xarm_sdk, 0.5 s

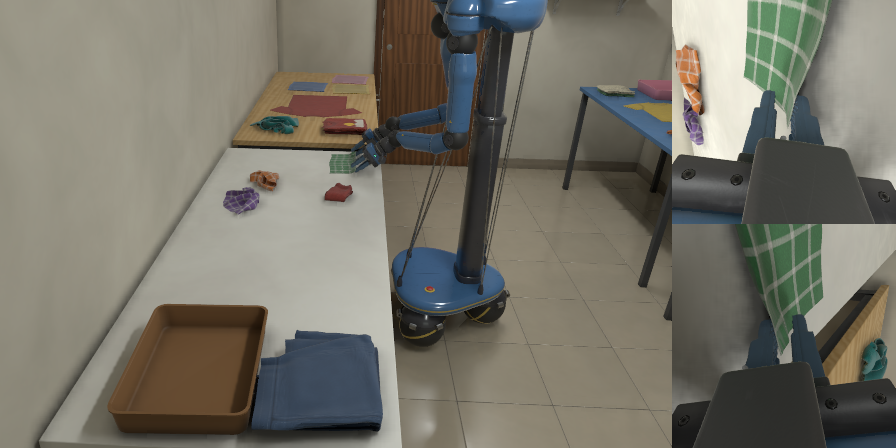R 449 -203 24, 78 -1 -62, 62 -1 78, 17. L 451 6 25, 79 -1 -62, -62 0 -79, 18. Base. Camera 515 2390 950, 1 -89 -45, -100 -2 2
right.set_servo_cartesian([448.9, -203.1, 23.9, 128.3, 0.0, 89.5])
right.set_gripper_position(158)
left.set_servo_cartesian([450.6, 6.2, 24.7, -128.2, -0.2, -90.7])
left.set_gripper_position(163)
base.move(0.0, 0.0, 0.0)

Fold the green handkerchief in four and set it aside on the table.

right.set_servo_cartesian([431.9, -203.6, 26.9, 128.3, 0.0, 89.5])
right.set_gripper_position(194)
left.set_servo_cartesian([434.4, 6.4, 27.6, -127.8, -0.4, -90.7])
left.set_gripper_position(199)
